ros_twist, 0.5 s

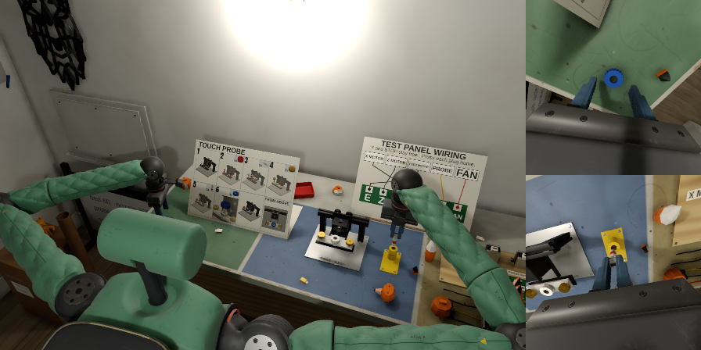R 602 -531 119, 0 0 -100, -11 -99 0, 11. L 594 321 49, 0 0 -100, -98 -18 0, 58. Base. Camera -412 -417 1078, 76 25 -60, 27 -96 -5

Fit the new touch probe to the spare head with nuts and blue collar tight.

right_twist: {linear: {x: -0.031, y: 0.165, z: 0.095}, angular: {x: 0.00, y: 0.00, z: 0.00}}
right_gripper: {position: 0.007}
left_twist: {linear: {x: 0.000, y: 0.001, z: 0.000}, angular: {x: 0.00, y: 0.00, z: 0.00}}
left_gripper: {position: 0.058}
cmd_vel: {linear: {x: 0.000, y: 0.000}, angular: {z: 0.000}}
